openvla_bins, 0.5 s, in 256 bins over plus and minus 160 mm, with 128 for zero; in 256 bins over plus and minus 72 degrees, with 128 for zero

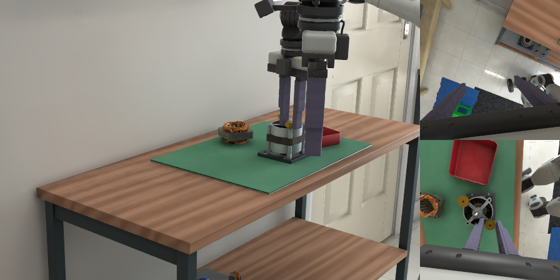R 197 -44 1713, -2 96 28, 66 22 -72, 32. L 161 -8 1096, -2 96 28, 13 -28 95, 128. Base. Camera 1343, 2 -96 -28

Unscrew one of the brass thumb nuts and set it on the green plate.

128 128 128 126 225 157 63 128 128 128 128 128 128 255 128 128 128
